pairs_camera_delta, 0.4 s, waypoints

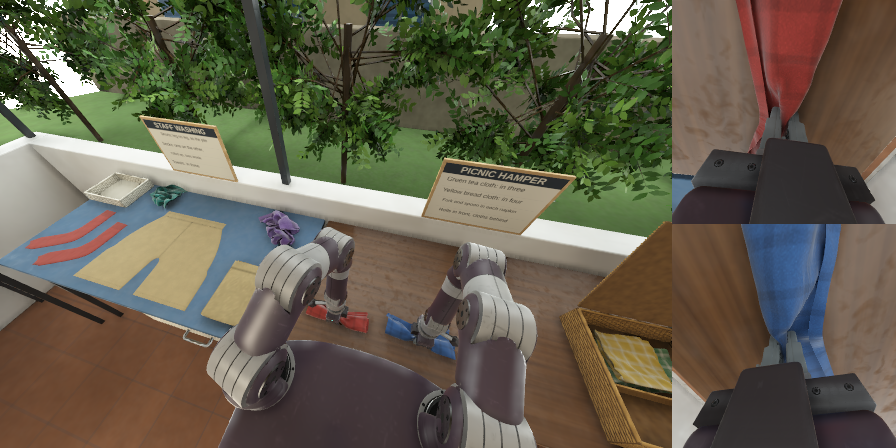R 315 444 863, 0 67 75, 29 -72 64, 12. L 0 385 915, 0 67 74, -29 71 -64, 13. Base. Head 15 48. Camera 956, 0 -67 -74

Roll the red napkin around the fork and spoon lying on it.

R: position x=+0 y=+0 z=+1 rotation rx=+0.6 ry=+0.1 rz=+0.1 grip=-2 | L: position x=+0 y=+1 z=+1 rotation rx=+0.4 ry=+0.0 rz=-0.1 grip=-2 | base forward=-1 left=+0 turn_left=+0.0
